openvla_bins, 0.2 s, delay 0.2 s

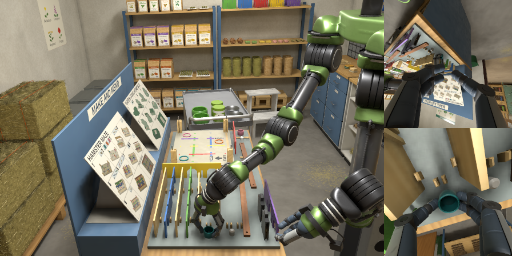R 59 375 1154, 7 92 40, 95 6 -30, 30, tips 0 -24 145, 12 24 146, -12 24 146. L 237 273 822, -43 48 76, -67 39 -63, 13, tips 0 15 146, 12 -14 146, -12 -15 147. Base. Camera 1710, -4 -91 -40

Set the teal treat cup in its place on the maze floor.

126 99 118 128 128 128 32 128 128 128 128 128 128 128 128 128 128 128 128 128 128 128 26 128 128 128 128 128 128 128 128 128 128 128 128
